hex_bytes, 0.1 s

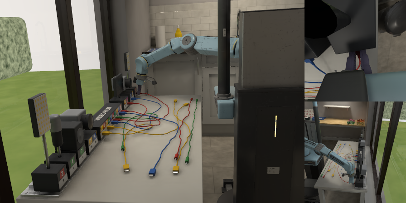R -109 432 1836, -22 98 4, 15 -1 99, 10. Base. Camera 469, -2 26 97, 100 6 0

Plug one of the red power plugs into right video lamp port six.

800800800800800800FFF800800800
